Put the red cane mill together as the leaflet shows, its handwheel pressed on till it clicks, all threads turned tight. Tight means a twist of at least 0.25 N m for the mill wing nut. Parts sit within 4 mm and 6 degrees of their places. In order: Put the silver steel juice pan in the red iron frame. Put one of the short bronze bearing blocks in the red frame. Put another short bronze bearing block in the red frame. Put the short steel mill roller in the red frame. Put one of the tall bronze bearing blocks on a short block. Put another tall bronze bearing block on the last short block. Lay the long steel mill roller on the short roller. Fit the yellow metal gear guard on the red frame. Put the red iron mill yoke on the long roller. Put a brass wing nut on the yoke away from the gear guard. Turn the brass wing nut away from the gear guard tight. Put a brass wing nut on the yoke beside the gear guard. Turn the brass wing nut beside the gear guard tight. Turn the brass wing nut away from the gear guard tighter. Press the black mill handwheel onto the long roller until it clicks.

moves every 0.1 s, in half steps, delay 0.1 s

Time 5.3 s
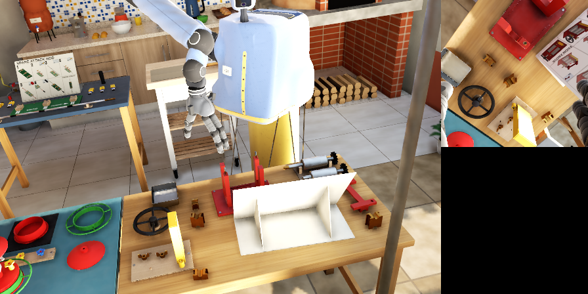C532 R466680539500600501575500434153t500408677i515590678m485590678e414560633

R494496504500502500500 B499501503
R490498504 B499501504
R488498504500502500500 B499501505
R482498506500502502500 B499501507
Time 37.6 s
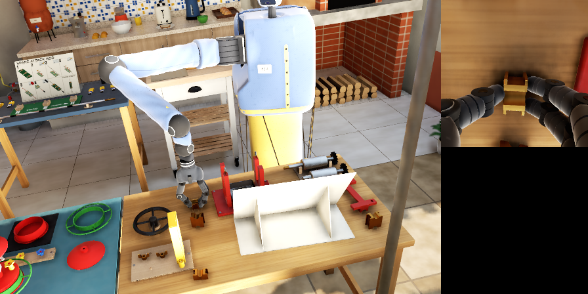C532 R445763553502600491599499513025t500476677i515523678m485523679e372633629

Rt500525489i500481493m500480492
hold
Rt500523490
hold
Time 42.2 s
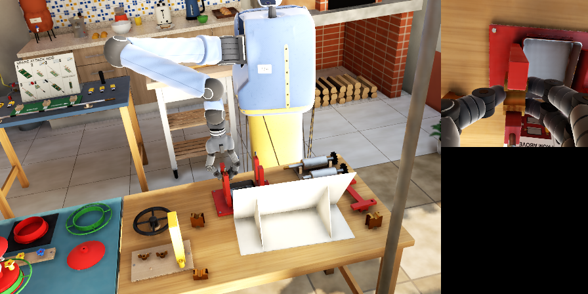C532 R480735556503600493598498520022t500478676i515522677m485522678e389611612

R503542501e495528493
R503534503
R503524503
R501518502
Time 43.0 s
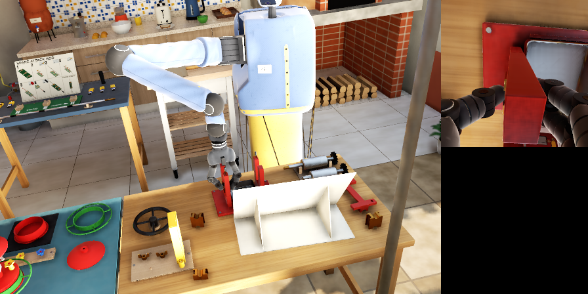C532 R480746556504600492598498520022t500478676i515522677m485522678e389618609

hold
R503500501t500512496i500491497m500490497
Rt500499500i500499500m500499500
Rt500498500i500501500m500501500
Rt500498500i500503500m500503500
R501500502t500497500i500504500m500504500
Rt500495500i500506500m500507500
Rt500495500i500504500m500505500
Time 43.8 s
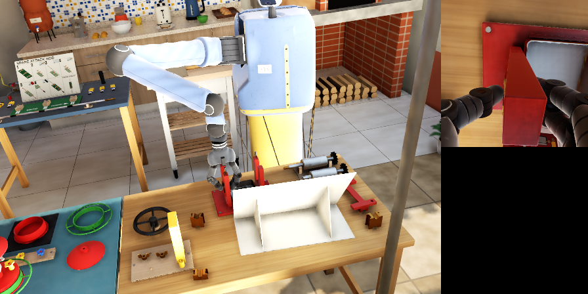C532 R480746556504600492598498520029t500474676i515526678m485525678e389618609

hold
hold
hold
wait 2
R503476501
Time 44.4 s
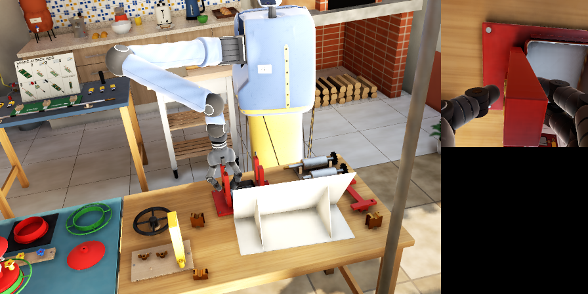C532 R480746556504600492598498520037t500470676i515529678m485529678e389618609

R503452501t500495501i500505501m500504500
R503434501e494466519
R504426501t500496500i500504500e500460517
R506412492501496502500e502454516
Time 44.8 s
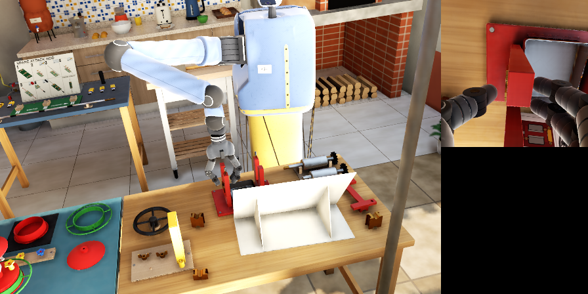C532 R480734556504600492598498520045t500465677i515533678m485533678e388611612

R506402481503492501500e505452515
R508402468503486501500e512454509
R506414456503482501500e519458500
R501436442503476501500
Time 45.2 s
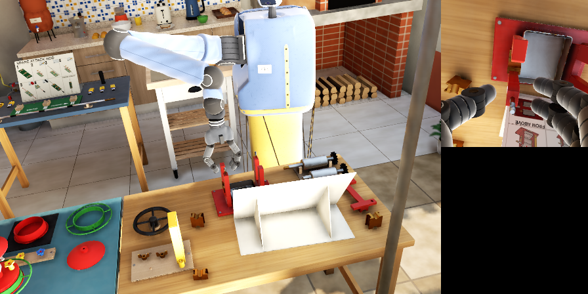C532 R481715549504600493596498529046t500465676i515533678m485533678e391601614

R495458432503472503500
R488480424503468503500
R485496421503466503500e537494461
R477510417503464503500e539498459
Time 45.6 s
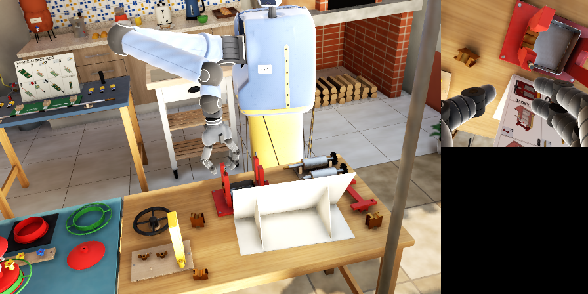C532 R478710533504600498587498550046t500465676i515533678m485533678e398597608

R475518418501462504500e540502458
R472530421501462504500
R470534420499464504500
R468538420500464506500
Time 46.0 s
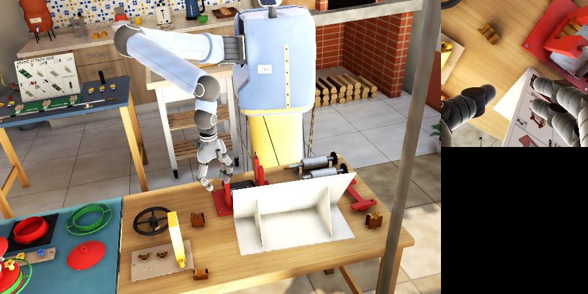C532 R472716516503600501570497572046t500465676i515533678m485533678e407599599

R468540422500464506500e550516451
R468544420499464504500e554520449
R468544420498464505500
R468548422498464507500
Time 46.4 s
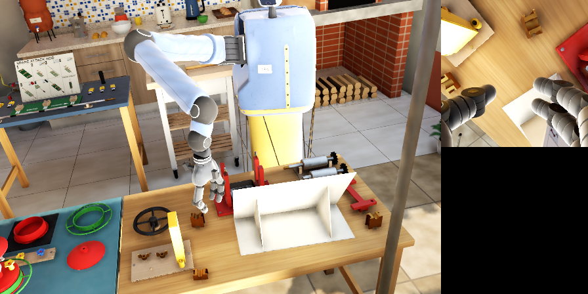C532 R465726498499600503548498588046t500465676i515533678m485533678e418602589

R472546419498464507500e555548447
R473548418498462505500e555562445
R475550418498464505500e562560447
R481550416498464507500e569574444
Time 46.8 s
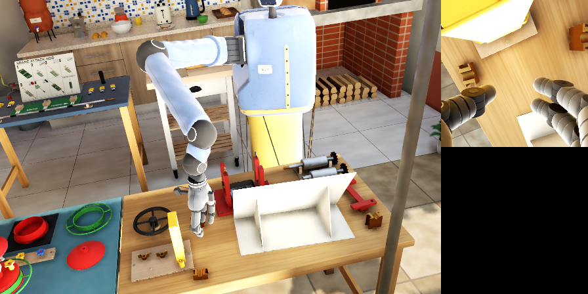C532 R459736480496600503523498597046t500465676i515533678m485533678e431612578

R490546417496464508500e578576443
R497544425496468506500e578572449
R501536436496474506500e570572458
R503526461497482503500
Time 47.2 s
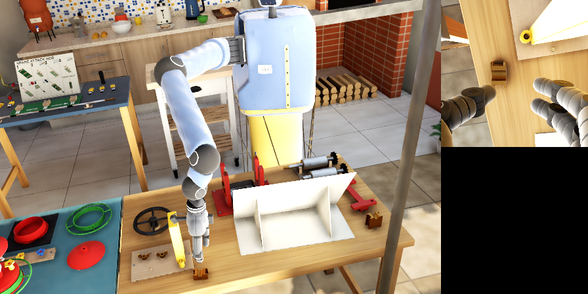C532 R457745464492600501499499600046t500465676i515533678m485533678e446625568

R503516484
R503506497
hold
hold
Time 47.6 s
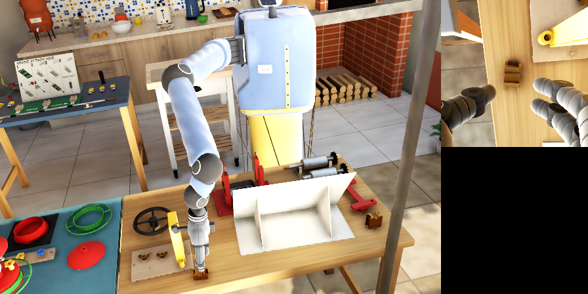C532 R457748461492600500496500600046t500465676i515533678m485533678e448628567

hold
R498504501
R493516498499500503500
R489536498
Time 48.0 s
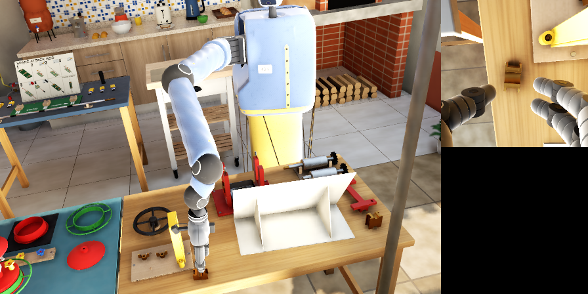C532 R457750461491600500496500600046t500465676i515533678m485533678e449630566

R489552498498502501500t500504500i500496500m500495500
R494552500t500505500
R498540501i500496500m500495500e516554492
R501526502t500505500i500496500m500494500e513546493
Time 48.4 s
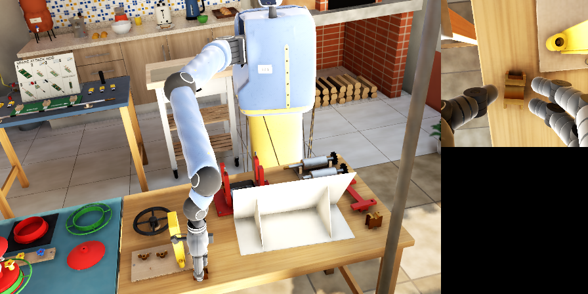C532 R455760460491600499497500600038t500469676i515530678m485529678e450638565

R501520504t500505500i500496500e511538494
R501508504i500496500m500497500e515528495
R504504505t500505499i500496500m500495499e514524497
Rt500511497i500491498m500491498
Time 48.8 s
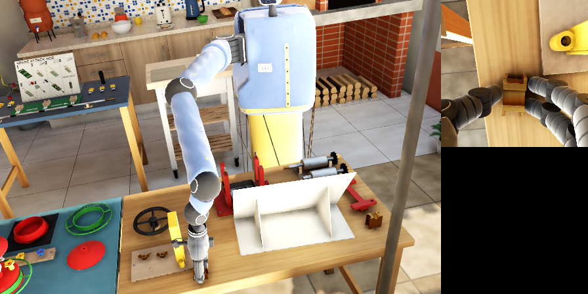C532 R455763460491600499497500600028t500474676i515525678m485524678e449641565

R501502504501500502500t500518494i500487496m500485496
Rt500522491i500484494m500483494
Rm500483494
Rt500521491i500483494m500481494
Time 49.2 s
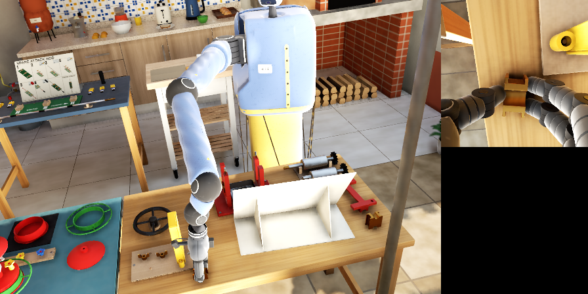C532 R455763460491600500497500600022t500478675i515523677m485522677e450642565

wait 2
R501488504
R501476510498502501500
R505448532498510501500
R508422559498516501500
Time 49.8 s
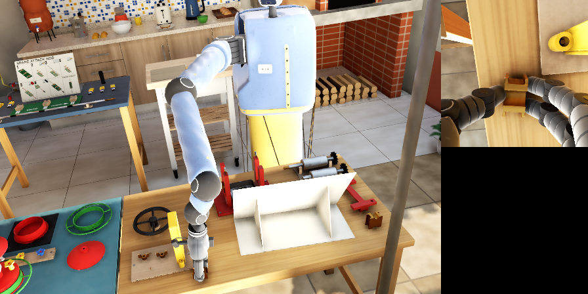C532 R455761461491600500498500600022t500478675i515522677m485522678e445637567

R514410576500520500500
R518414581502522499500
R526424580502524499500e452454532
R530428581504526499500e463438534
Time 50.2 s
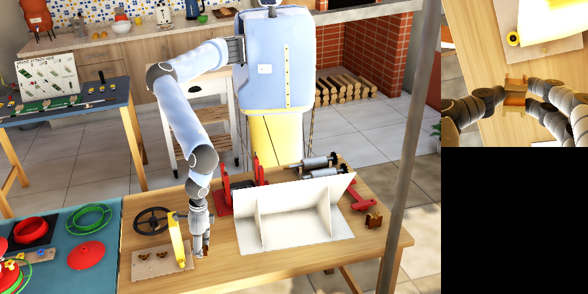C532 R457744476490600500513502599022t500478675i515522677m485522678e428623576

R534432584504528499500e473436531
R539432586504530499500e479432531
R544440590504532499500e480446528
R547446587504532499500e488450525
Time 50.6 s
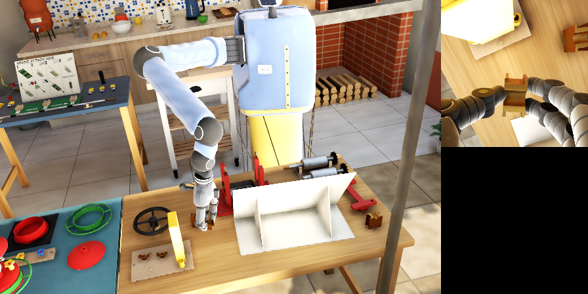C532 R464731494491600502533501594022t500478675i515522677m485522678e421609585

R554454587504534499500e492452524
R558458588504536499500e490466520
R563462588502536499500e495466517
R565468588502536499500m500480492e503460516
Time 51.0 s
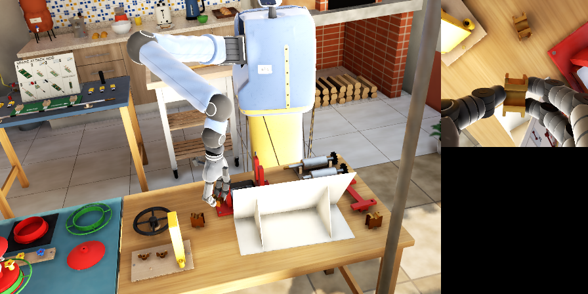C532 R475722512492600504556501583022t500478675i515522677m485522678e417599591

R568472586504538499500e501476510
R570476586504538499500e496494506
R570482586504538499500e504484505
R572486585504538499500e515470505
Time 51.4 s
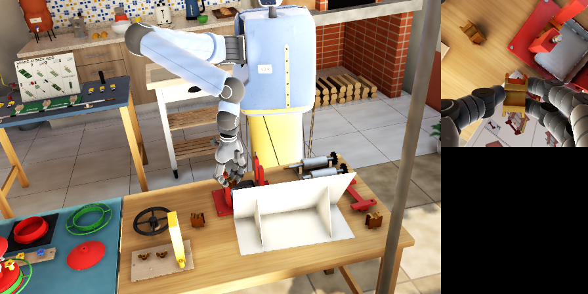C532 R489717531493600506576501565022t500478675i515522677m485521678e417593593

R575486586504538499500e511482502
R575488586502538499500e503500497
R573490587501538497500e502508495
R570494586503536497500e504510492
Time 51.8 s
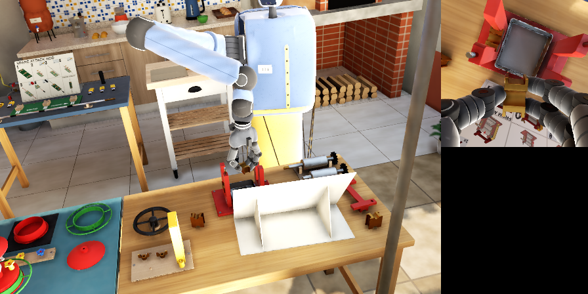C532 R504715549496600508591501541022t500478675i515522677m485521678e420590593

R557498573504530499500e503514490
R543500557502524499500e502510493
R527504535502514499500
R513506519502506499500
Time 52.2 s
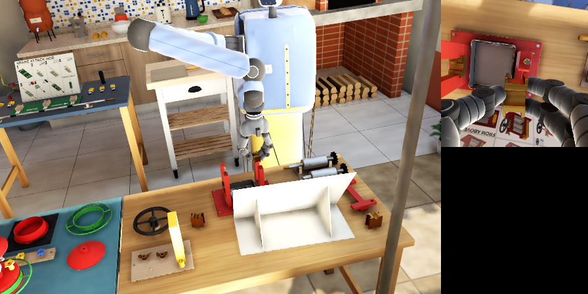C532 R514716562498600509598500522022t500478675i515522677m485521678e421591592

hold
R503498503501500497500
hold
hold
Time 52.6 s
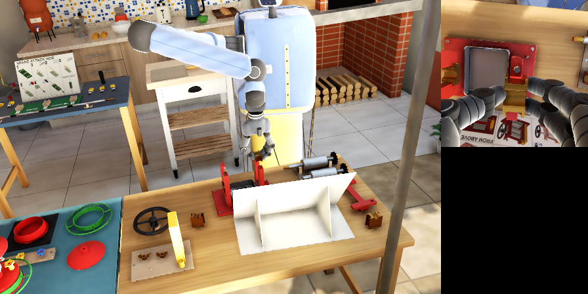C532 R515717564499600510598499521022t500478675i515522677m485521678e420592592

hold
R504500499
R503506497500502500500
R503508497
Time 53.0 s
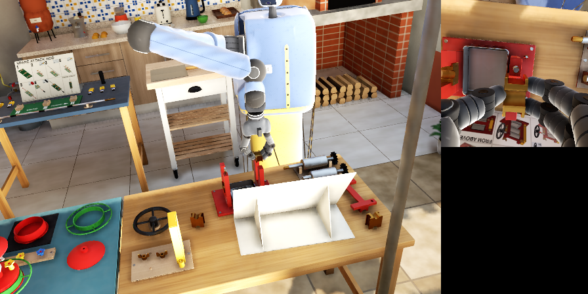C532 R515718563499599510598499520022t500478675i515522677m485521678e421593591

R502506499
R503506501
R503506501
R503508501
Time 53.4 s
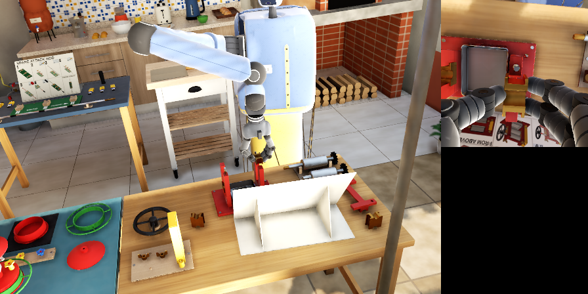C532 R515720563499599510598499520022t500478675i515522677m485521678e421595590

R503508501
R501508504
R501508502
R503506501
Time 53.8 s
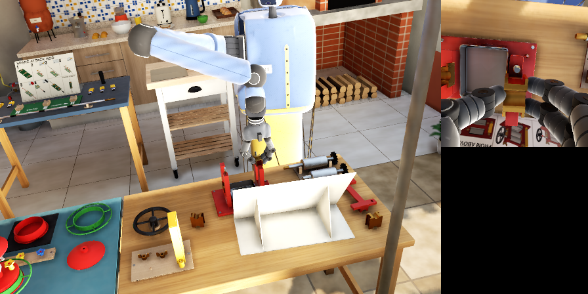C532 R515722563499599510598499520022t500478675i515522677m485521677e421596590

hold
hold
R503498503
R503512503
R501530504i500485495m500480492e501520491
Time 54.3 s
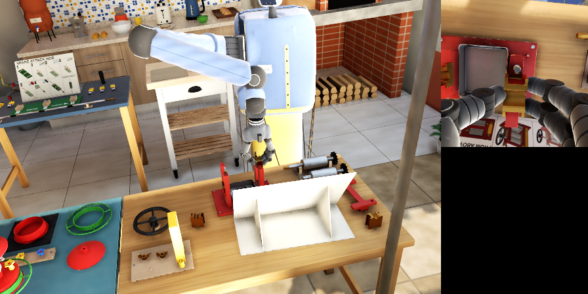C532 R515723563499600510598499520022t500478676i515522677m485521677e421597589

R501546504e504528486
R503552503
R503552503
R503552503
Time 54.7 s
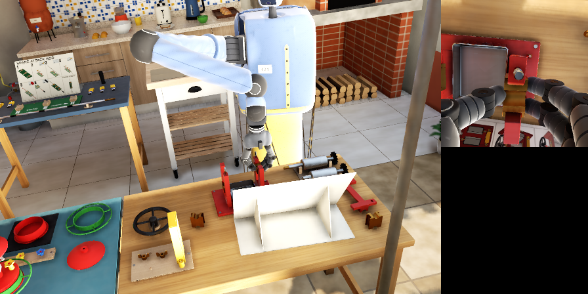C532 R515733563499599510598499520022t500478676i515522677m485521677e422604586

R503546503
R503538503
R503526503e502518493
R503518503
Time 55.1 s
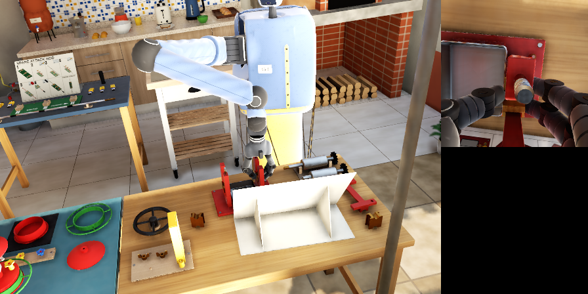C532 R515743563499599510598499520022t500478676i515522677m485521677e423609583

R503512503
R501510502
hold
hold
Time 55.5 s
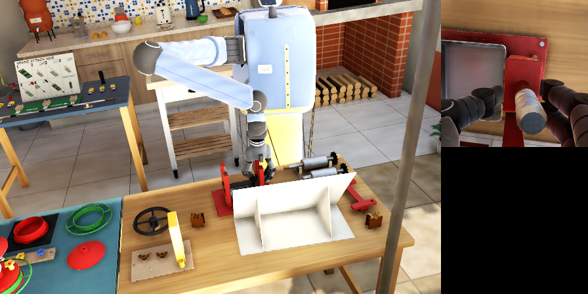C532 R515746563499599510598499520022t500478676i515522677m485521677e423611582

R503498501
hold
Rt500516494i500488496m500484494
Rt500505498i500496499m500495498
Rt500499500i500501500m500501500
Rt500498500i500502500m500502500
Rt500497500i500503500m500503500
Rt500496500i500504500m500504500
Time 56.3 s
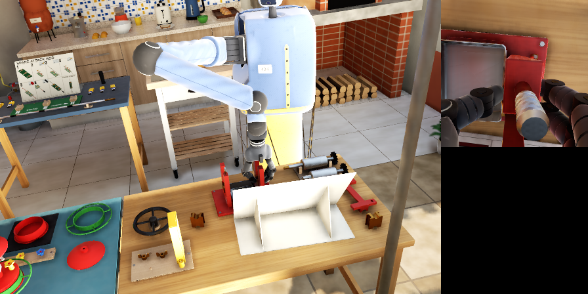C532 R515746563499600510598499520026t500475676i515524678m485523677e423611582

Rt500495500i500505500m500506500
hold
R503498503
Rt500499501
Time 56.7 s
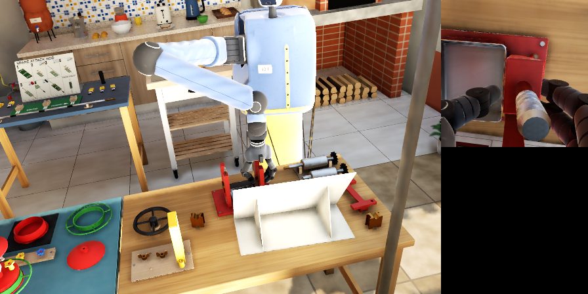C532 R515746563499599510598499520036t500470676i515529678m485529677e423611582

hold
R501498502
Rm500500501
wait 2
R503476501
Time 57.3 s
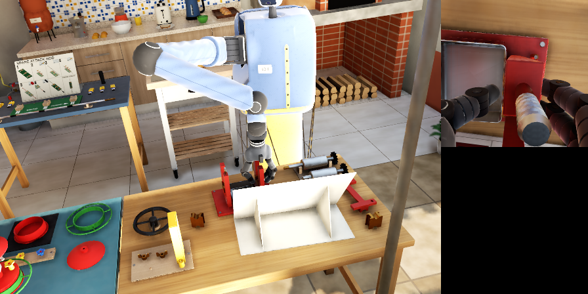C532 R515746563499599510598499520038t500469677i515529678m485530678e423611582

R503452501t500496500i500504501m500504500
R503434503t500488500i500512501m500512500e493462517
R506428504500496500500t500485500i500515501m500515500e498452520
R515414501500490500500i500511500
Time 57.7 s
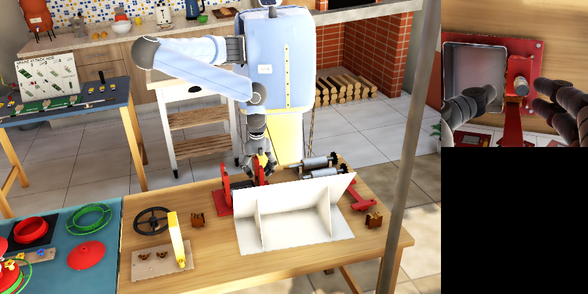C532 R515734563499600510598499521057t500460677i515538679m485539679e422603586

R524406502500482500500
R532420508498474501500
R539442510498468501500
R544466512498464501500e542468492
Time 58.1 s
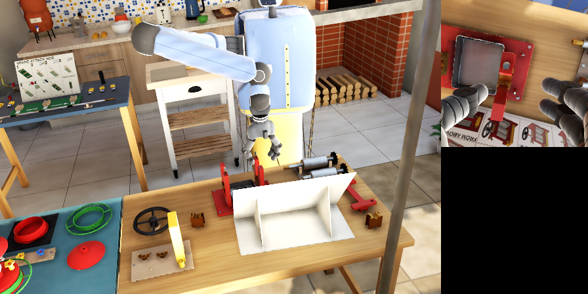C532 R521718564498600508593499538068t500454677i515544678m485545678e426592588

R544482512498462501500e542476487
R543494515498462501500e539488484
R544502516499464498500e536496483
R545508518499464498500
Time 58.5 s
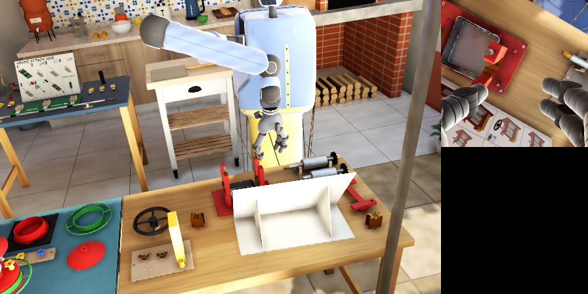C532 R530716566496600506579499562068t500454677i515544678m485545678e436588585

R546510516497464499500
R546514518497462499500
R549516519497462499500
R551520518499464498500
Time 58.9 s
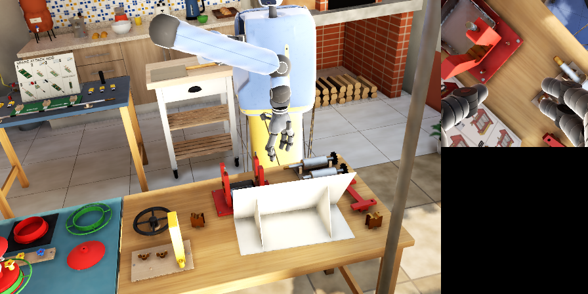C532 R540720570496600503559500581068t500454677i515544678m485545678e445588580

R553522519499464498500e543508478
R555524519499464496500e546510480
R557524518497462497500
R560526519499462496500
